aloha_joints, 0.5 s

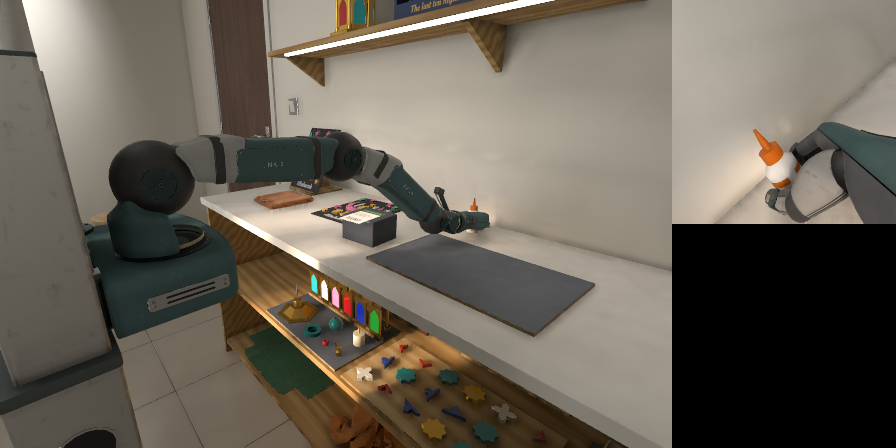R joints 6 83 45 -23 78, 928 -49 32, 79 51 -34, 55 -84 0, 8, tips 15 34 124, 21 57 125, 4 57 125. Torso joints 615. Base. Camera -72 -582 379, 61 73 -32, 76 -65 -2
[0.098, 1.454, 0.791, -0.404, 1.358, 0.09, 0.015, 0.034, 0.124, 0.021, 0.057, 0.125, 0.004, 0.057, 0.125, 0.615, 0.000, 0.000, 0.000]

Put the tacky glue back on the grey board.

[0.113, 1.186, 1.257, -0.613, 1.374, 0.00, 0.016, 0.045, 0.121, 0.021, 0.049, 0.122, 0.004, 0.054, 0.123, 0.615, 0.000, 0.000, 0.000]
